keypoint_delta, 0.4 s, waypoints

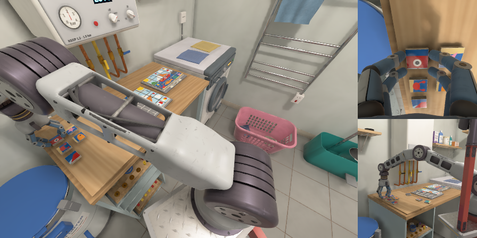R -582 507 333, 0 100 1, 58 -1 81, 42, tips 18 -29 146, 18 29 147, -18 29 147, -18 -29 146. Base. Camera 1345, 0 75 66, 100 0 0

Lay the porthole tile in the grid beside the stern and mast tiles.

R500506500504500506496500494t500504500i500494500m500494500r500505500 B500500500
